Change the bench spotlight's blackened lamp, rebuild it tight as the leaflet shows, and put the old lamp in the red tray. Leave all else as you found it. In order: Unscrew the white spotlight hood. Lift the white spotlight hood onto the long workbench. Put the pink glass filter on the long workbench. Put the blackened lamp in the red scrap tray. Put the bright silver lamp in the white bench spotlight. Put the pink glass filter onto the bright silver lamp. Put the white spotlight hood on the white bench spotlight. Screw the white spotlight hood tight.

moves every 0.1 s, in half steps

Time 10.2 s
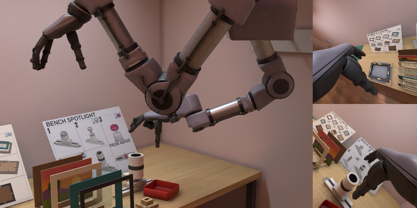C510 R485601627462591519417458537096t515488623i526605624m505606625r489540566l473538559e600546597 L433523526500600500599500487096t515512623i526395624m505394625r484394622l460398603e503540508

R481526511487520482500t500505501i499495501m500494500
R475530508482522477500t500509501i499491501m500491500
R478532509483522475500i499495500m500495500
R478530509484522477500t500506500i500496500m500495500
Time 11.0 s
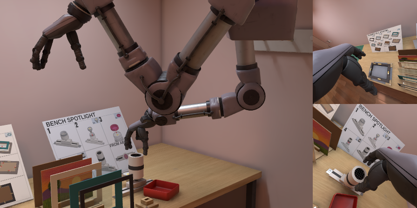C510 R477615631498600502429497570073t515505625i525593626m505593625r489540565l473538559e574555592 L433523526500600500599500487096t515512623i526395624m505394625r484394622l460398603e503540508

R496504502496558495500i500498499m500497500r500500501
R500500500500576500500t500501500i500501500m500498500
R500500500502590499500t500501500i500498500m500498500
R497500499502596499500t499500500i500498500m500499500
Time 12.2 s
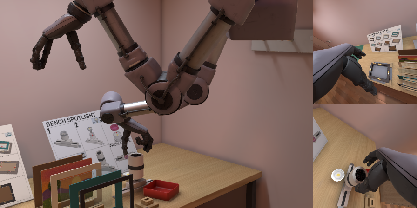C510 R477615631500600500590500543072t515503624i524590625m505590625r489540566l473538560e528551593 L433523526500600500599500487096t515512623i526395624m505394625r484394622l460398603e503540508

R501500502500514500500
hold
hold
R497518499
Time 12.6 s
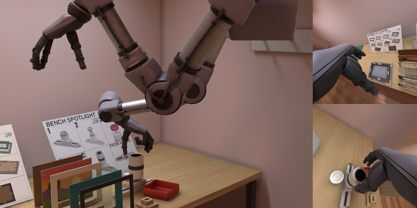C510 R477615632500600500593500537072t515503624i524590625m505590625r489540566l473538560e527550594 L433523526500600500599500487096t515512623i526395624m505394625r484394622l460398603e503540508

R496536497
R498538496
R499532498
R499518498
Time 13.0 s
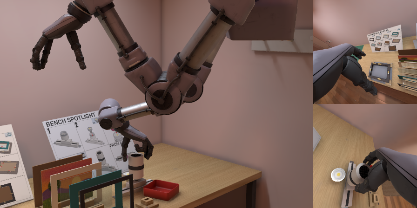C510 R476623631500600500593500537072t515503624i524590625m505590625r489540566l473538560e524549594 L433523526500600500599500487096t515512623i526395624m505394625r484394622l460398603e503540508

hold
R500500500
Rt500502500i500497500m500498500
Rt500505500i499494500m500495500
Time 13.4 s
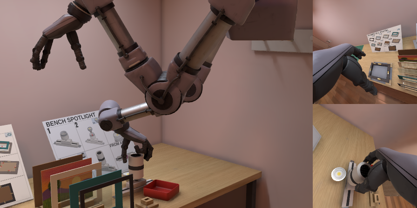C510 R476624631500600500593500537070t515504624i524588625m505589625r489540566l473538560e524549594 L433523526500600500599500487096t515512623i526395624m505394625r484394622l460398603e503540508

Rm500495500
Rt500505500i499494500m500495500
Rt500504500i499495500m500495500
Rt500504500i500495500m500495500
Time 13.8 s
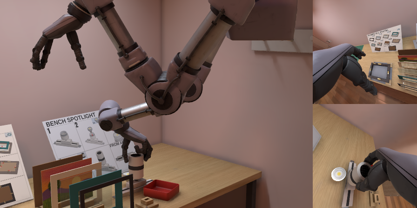C510 R476624631500600500593500538058t515510624i524582625m505583625r489540566l473538560e524549594 L433523526500600500599500487096t515512623i526395624m505394625r484394622l460398603e503540508

Rt500504500i500499500m500495500
Rt500504500i500501500m500495500
Rt500504500i500497500m500498500l500500499
Rt501516498i499490499m500493498r500500498l500500498
Rt502528495i499485498m500487496r500500497l500500497
Rt502532493i499484498m500484496
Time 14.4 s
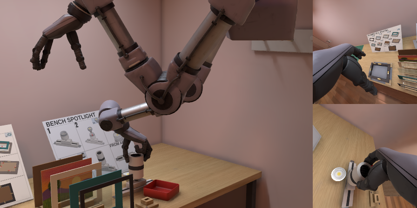C510 R476624631500600500593500538052t515513624i523580625m505579625r489540564l473538558e524549594 L433523526500600500599500487096t515512623i526395624m505394625r484394622l460398603e503540508

R500500500497500499500t503533493i499483498m500483496r500500497l500500498
Rr500500497l500500498
R500500500500500500500i499483497l500500498
Rr500500497l500500498
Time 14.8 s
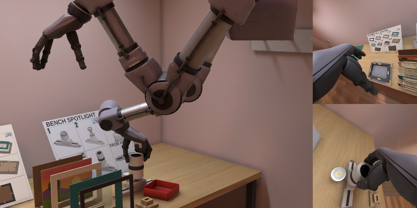C510 R476624631500600500593500538051t515513624i523580625m505579625r489540561l473538555e524549594 L433523526500600500599500487096t515512623i526395624m505394625r484394622l460398603e503540508

hold
R499500498500498500500r500501497l500501498
R499500498500492500500
R500500500500482500500
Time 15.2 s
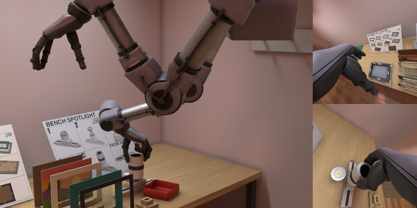C510 R477624631500600500591500541051t516513625i523580625m505579625r488541557l473539553e524549594 L433523526500600500599500487096t515512623i526395624m505394625r484394622l460398603e503540508

R498500501500468500500r500501499l500501498
R498500501500454500500
R498500501500438500500
R498500501501424502500t500532492r500501499l500501499
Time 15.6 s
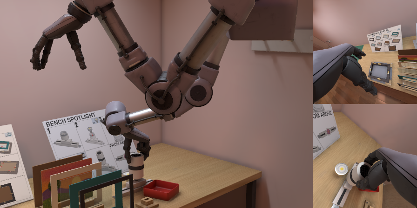C510 R477624631500600499568500573051t516513625i523580625m505579625r488542557l472539551e532552590 L433523526500600500599500487096t515512623i526395624m505394625r484394622l460398603e503540508

R497500499501412502500
R497500499500402500500
R499500498500400500500
R499500498501400502500
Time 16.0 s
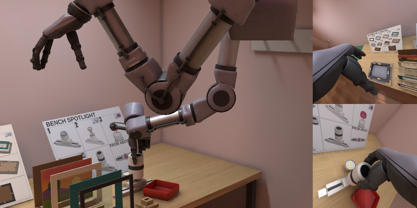C510 R476624631501600500501500600051t514514624i523580625m505579626r488543556l472540551e550556585 L433523526500600500599500487096t515512623i526395624m505394625r484394622l460398603e503540507

R499500498499398503500
R499500498498400501500
R499500498498398501500t505532492
R501500497498398501500
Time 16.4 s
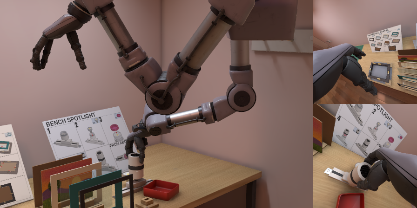C510 R477624631501600500432501573051t514514624i523580625m505579626r488543556l472540551e567556590 L433523526500600500599500487096t515512623i526395624m505394625r484394622l460398603e503540507

R501500497498398501500
R499500498498398501500
R499500498498398501500
R501500497498398501500
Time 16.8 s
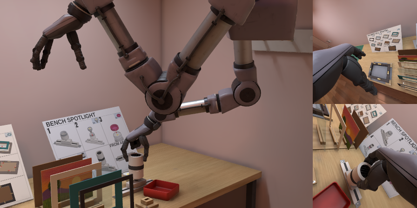C510 R476624631500600501400500504051t514514624i523580625m505579626r488543556l472540551e575554605 L433523526500600500599500487096t515512623i526395624m505394625r484394622l460398603e503540507

R501500497497396499500
R501500497497400499500
R501500497497398499500
R501500497497396499500
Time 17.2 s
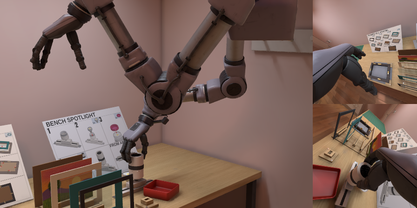C510 R476623631500600501426501433051t515514624i523580625m505579625r488543556l472540551e567549623 L433523526500600500599500487096t515512623i526395624m505394625r484394622l460398603e503540508

R501500497497400499500
R501500497499400498500
R501500497499398498500
R502500499499400498500
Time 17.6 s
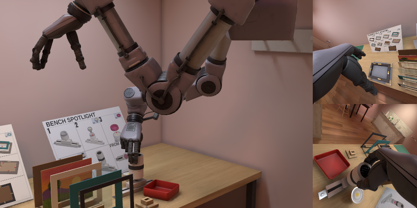C510 R476623631500600500493500400051t515514624i523580625m505579625r488543556l472540551e545548625 L433523526500600500599500487096t515512623i526395624m505394625r484394622l460398603e503540508

R502500499500400500500
R502500499502398499500
R502500499502396499500
R502500499501400497500
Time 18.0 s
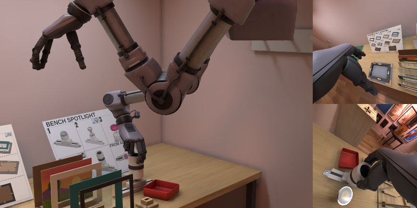C510 R476623631499600499564500423051t515513624i523580625m505579625r488543556l472540551e524544616 L433523526500600500599500487096t515512623i526395624m505394625r484394622l460398603e503540508

R502500499503412496500
R500500500504430498500t503525496i499487499m500487497
R500500500502456499500t500509499i500496500m500496499
R500500500502480499500t499500500i500501500m500501500
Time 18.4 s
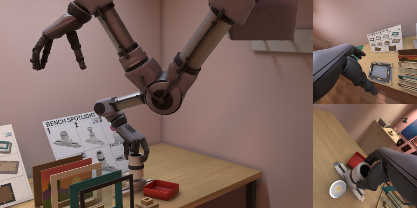C510 R476623631500600499591499458053t516512624i524580626m505579626r488543556l472540551e516543607 L433523526500600500599500487096t515512623i526395624m505394625r484394622l460398603e503540508

R501500502503494501500t499500500
Rt499500500m500501500
Rt500499500i500501500
Rt500498500i500503500m500503500
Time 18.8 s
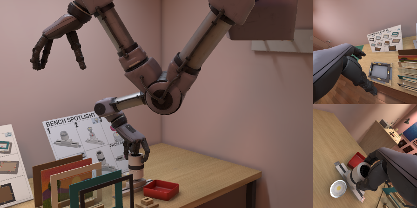C510 R476623631500600500591500459056t515510624i524582625m505581626r488543556l472540551e517543607 L433523526500600500599500487096t515512623i526395624m505394625r484394622l460398603e503540508

Rt500494500i501507500m500507500r500499503l500499502
Rt500495500i500505500m500506500r500498506l500499504
Rt500498500i500502500m500502500r500497507l500499504
R500500500500518500500t500501500i500499500r500499506l500499505
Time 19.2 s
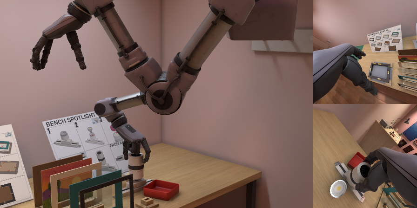C510 R476623631500600500591500457066t515506625i524587625m505587626r489540562l473539555e517543607 L433523526500600500599500487096t515512623i526395624m505394625r484394622l460398603e503540508

R500500500500552500500i500498500r500500504l500499504
R501500502500580500500l500499504
R501500502500596500500
R502502499498604501500r500500501
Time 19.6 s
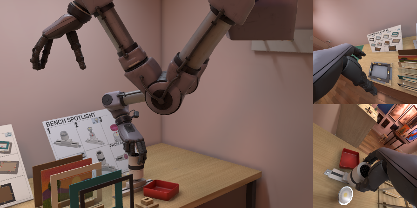C510 R476623631500600501549501413064t515507625i524586625m505586626r489540565l473538559e523544615 L433523526500600500599500487096t515512623i526395624m505394625r484394622l460398603e503540507

R502500499498604501500
R503500501498604501500
R500500500498602501500
R502500499499602503500
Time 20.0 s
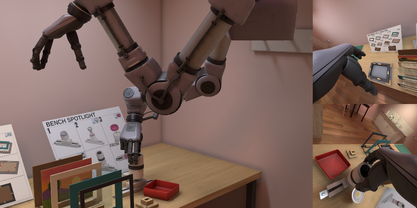C510 R476623631501600501474501403064t515507625i524586625m505586626r489540566l473538559e545548624 L433523526500600500599500487096t515512623i526395624m505394625r484394622l460398603e503540507

R502500499499606503500
R504500498499606503500
R499500498499602503500
R499500498499604503500
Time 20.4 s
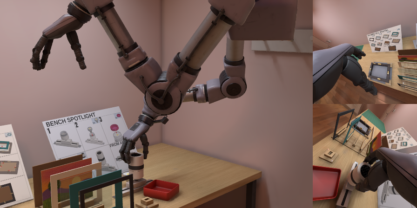C510 R476623631501600500413501451064t515507625i524586625m505586626r489540566l473538559e566549623 L433523526500600500599500487096t515512623i526395624m505394625r484394622l460398603e503540507

R501500497501606502500
R501500497503602501500
R499500498503604501500
R497498499504602503500
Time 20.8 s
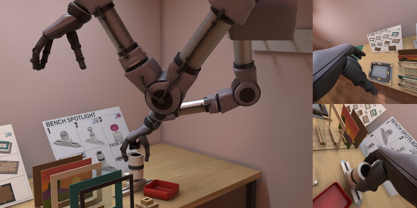C510 R477623631501600499403502526064t515507625i524586625m505586626r489540566l473538559e575554606 L433523526500600500599500487096t515512623i526395624m505394625r484394622l460398603e503540507

R499498498503606501500
R498500496503606501500
R497500499503604501500
R499500498502604499500
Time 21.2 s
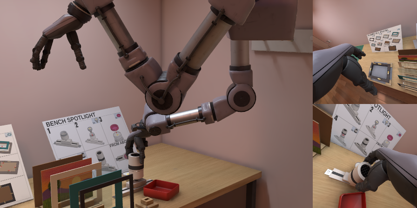C510 R477624631500600498450501587064t515507625i524586625m505586626r489540566l473538559e567556590 L433523526500600500599500487096t515512623i526395624m505394625r484394622l460398603e503540508

R499500498504602498500
R497498499504604498500
R498498501502604499500
R498498501501606497500
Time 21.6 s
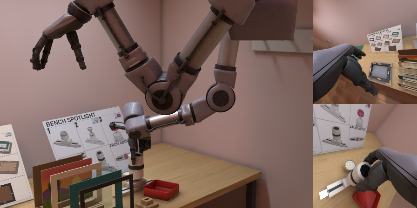C510 R476624631499600499526501596064t515507625i524586625m505586626r489540566l473538559e550556585 L433523526500600500599500487096t515512623i526395624m505394625r484394622l460398603e503540508

R499498498501606497500
R499498498501606497500
R500498500499606498500
R499498503499598498500
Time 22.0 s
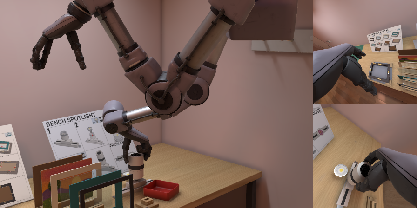C510 R476624631499600500587501549064t515507625i524586625m505586626r489540566l473538559e529551591 L433523526500600500599500487096t515512623i526395624m505394625r484394622l460398603e503540508

R501498502498590496500
R500498500498568496500t500503500i500497500m500496500
R500498500499538498500t500504500i500495500m500495500
R502500499499502498500t500504500i500495500m500495500
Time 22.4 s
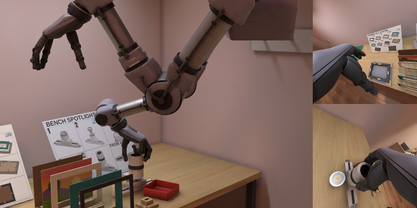C510 R476623631500600500599500511058t515510625i524582625m505582626r489540566l473538559e519546598 L433523526500600500599500487096t515512623i526395624m505394625r484394622l460398603e503540508

R502500499500470500500t500504500i500495500m500494500
R499500498500440500500t500504500i500501500m500494500
R499500498500414500500t500501500i500499500m500499499
R499500498500398500500t500512499i500494499m500494498r500500499l500500499
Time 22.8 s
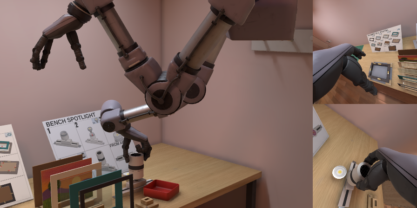C510 R476623631500600499582500558055t516512625i524582625m505581626r489540566l473538559e527550592 L433523526500600500599500487096t515512623i526395624m505394625r484394622l460398603e503540508

R499500498501392502500t501523496i499486498m500488496r500500497l500500497
R499500498501390502500t502531493i499483497m500483495
R500500500501392502500i499483498r500500497
R500500500501392502500t502531493i499481498m500482496r500500497l500500498
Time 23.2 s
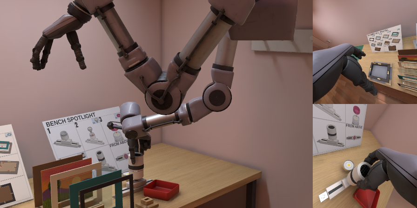C510 R477623631500600499514501599051t515514624i524580625m505580625r489540562l473538556e547555585 L433523526500600500599500487096t515512623i526395624m505394625r484394622l460398603e503540507

R499500498501390502500l500500498
R499500498500392500500r500500497l500500498
R499500498498392501500l500501498
R501500497499394503500m500482495r500501497l500501498
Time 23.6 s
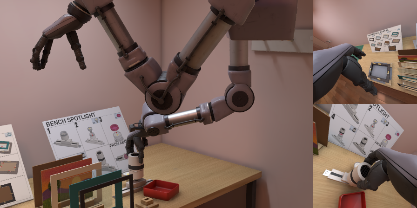C510 R476623631501600500438501578051t514514624i523580626m505580625r489540559l473539554e566556589 L433523526500600500599500487096t515512623i526395624m505394625r484394622l460398603e503540507

R501500497499392503500
R501500497498392501500t504532492r500501498l500501498
R502500499498396501500
R502500499498398501500
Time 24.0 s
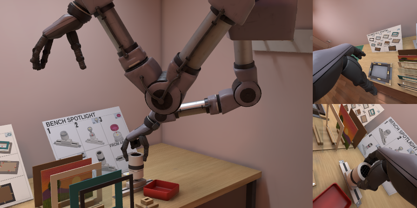C510 R476623631500600501400500510051t514514624i523580626m505580625r488542557l472540552e575554604 L433523526500600500599500487096t515512623i526395624m505394625r484394622l460398603e503540507

R500500500497396499500t505532492r500501499l500501499
R499500498497394499500
R501500497497392499500
R502500499497394499500
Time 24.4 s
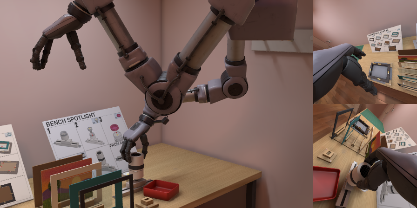C510 R476623631500600501424500435051t515513624i523579626m505579625r488542556l472540551e568550623 L433523526500600500599500487096t515512623i526395624m505394625r484394622l460398603e503540508

R502500499496392497500
R502500499499392498500
R502500499499392498500
R502500499499394498500
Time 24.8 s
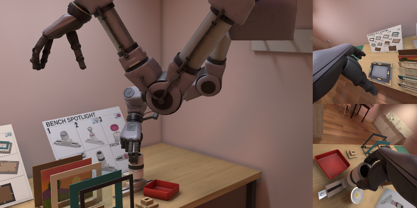C510 R476623631500600500494500400051t515513624i523579626m505579625r488542556l472540551e545548625 L433523526500600500599500487096t515512623i526395624m505394625r484394622l460398603e503540508

R500500500502394499500
R500500500502392499500
R500500500502394499500
R500500500502400499500
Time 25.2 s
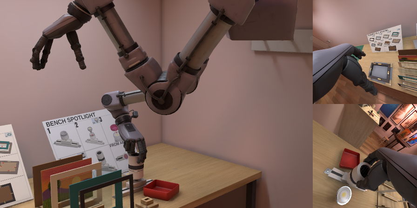C510 R476623631499600499569500427051t516513624i523579626m505579625r488542556l472540551e523544615 L433523526500600500599500487096t515512623i526395624m505394625r484394622l460398603e503540508

R500500500502416499500
R500500500502438499500t501519497i499490499m500491498
R500500500504466498500t500502500i500499500m500499500
R500500500504486500500t499500500i500501500m500501500
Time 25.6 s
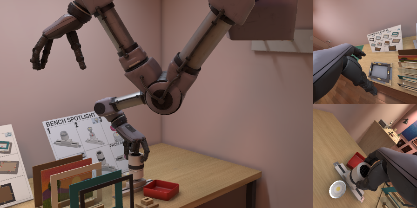C510 R476623631500600499591499459053t516511624i523580626m505579626r488542556l472540551e517543607 L433523526500600500599500487096t515512623i526395624m505394625r484394622l460398603e503540508

Rt499500500i500501500m500501500
R498500501500500500500i500501500m500501500
Rt500500499i500501500m500501500
Rt500497500i500505500m500505500
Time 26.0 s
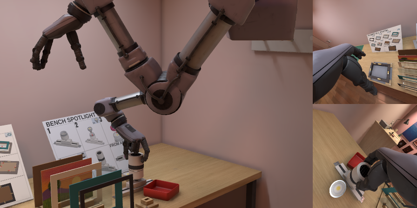C510 R476623631500600499591499459056t516510624i524582626m505581626r488542556l472540551e517543607 L433523526500600500599500487096t515512623i526395624m505394625r484394622l460398603e503540508

Rt500494500i501507500m500507500r500498504l500498504
R501500502t499496500i500505499m500505499r500499505l501497505
R501500502500514500500t499499500i500501499m500501499r500500506l501498506
R500502500500546500500i500498500m500499500r500499506l500499505
